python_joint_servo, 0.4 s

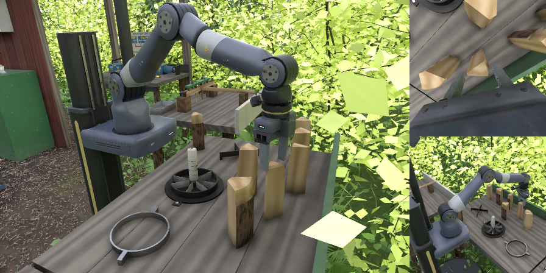R joints 14 60 45 0 75 6, 660 -149 175, 0 1 -100, 34 94 0, 66. Torso joints 512. Base. Camera 808 -783 497, -44 82 -37, 89 46 -4
arm.servo_j([0.246, 1.048, 0.782, 0.005, 1.313, 0.104])
arm.gripper.move(0.066)
torso.move(0.512)
base.move(0.000, 0.000, 0.000)

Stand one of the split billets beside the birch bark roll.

arm.servo_j([0.245, 1.069, 0.821, 0.002, 1.247, 0.096])
arm.gripper.move(0.040)
